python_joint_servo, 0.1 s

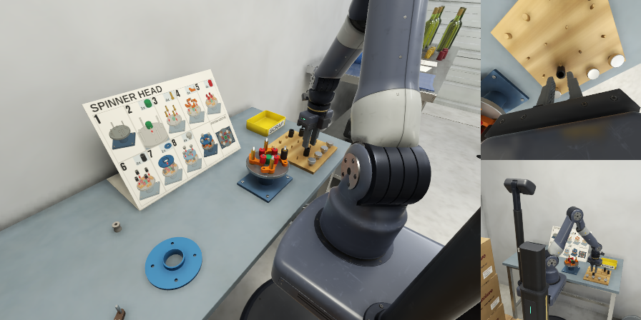R joints 49 35 105 1 41 -32, 311 -284 867, 0 1 -100, -30 -95 -1, 26. Torso joints 492. Base. Camera 43 424 1314, 51 -62 -60, -76 -65 3
arm.servo_j([0.852, 0.603, 1.826, 0.010, 0.715, -0.558])
arm.gripper.move(0.026)
torso.move(0.492)
base.move(0.000, 0.000, 0.000)

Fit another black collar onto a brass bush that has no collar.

arm.servo_j([0.850, 0.617, 1.822, 0.008, 0.705, -0.535])
